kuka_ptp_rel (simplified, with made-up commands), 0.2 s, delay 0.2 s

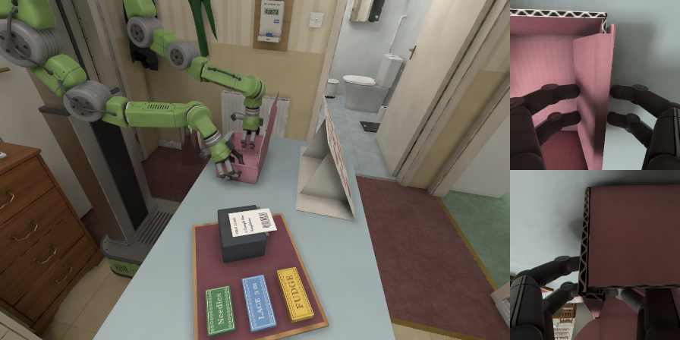R joints -16 -22 40 70 7 -67 -50, 529 -109 28, 54 -2 -84, 4 100 0, 5, tips 18 -11 128, 18 10 128, -18 10 129, -18 -11 129. L joints -10 1 55 25 30 -98 -53, 531 117 23, 0 0 -100, 4 100 0, 32, tips 19 24 130, 18 -24 129, -18 -24 129, -18 23 129. Torso joints 801. Base. Camera 677 -747 553, -11 79 -61, 98 18 6

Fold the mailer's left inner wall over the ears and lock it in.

R: PTP_REL {A1 -0.02, A2 0.10, A3 -0.03, A4 -0.08, A5 -0.01, A6 -0.01, A7 0.02}
R: GRIP(0.0)
L: PTP_REL {A1 -0.66, A2 -11.07, A3 2.61, A4 10.34, A5 -5.86, A6 10.83, A7 -3.14}
L: GRIP(12.6)
L: SET_thumb({thumb_x 0.0, thumb_y -1.2, thumb_z -0.5})
L: SET_index({index_x 0.0, index_y 2.5, index_z -0.8})
L: SET_middle({middle_x 0.0, middle_y 3.3, middle_z -1.0})
L: SET_ring({ring_x 0.0, ring_y -3.2, ring_z -0.6})
